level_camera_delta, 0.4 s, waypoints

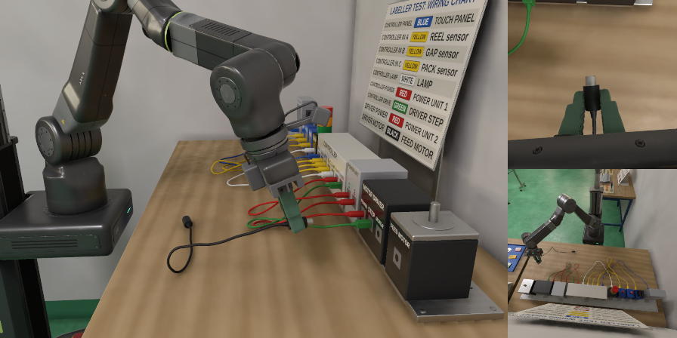R 61 269 584, 33 94 7, 20 1 -98, 17. Base. Camera 1242, 0 30 95, 100 1 0

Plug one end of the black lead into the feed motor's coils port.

R595535485500515499483 B500500500
